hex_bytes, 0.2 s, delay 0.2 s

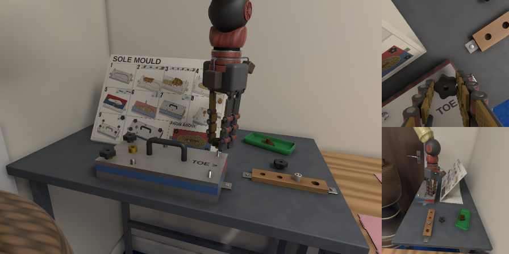R 76 221 519, 0 100 1, 67 0 -74, 33. Camera 320, 1 35 94, 100 -3 0

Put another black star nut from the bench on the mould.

801804842800800800D17
